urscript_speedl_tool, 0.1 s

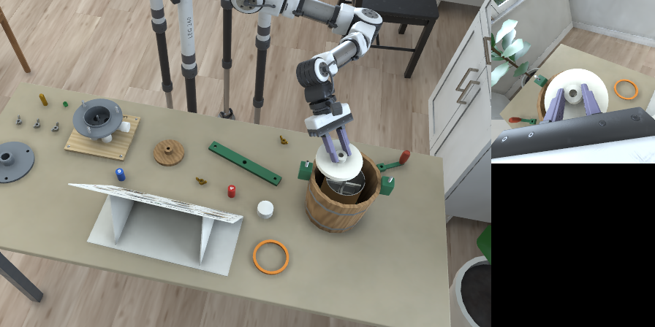R 290 989 675, 39 67 -64, -85 -1 -52, 31. Base. Camera 1278, 4 84 54, 100 -4 0

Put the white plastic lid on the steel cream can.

speedl(in_tool([-0.003, -0.049, 0.064, 0.08, 0.00, -0.07]), a=5)
rq_move(206)
set_base([0.000, 0.000, 0.00])
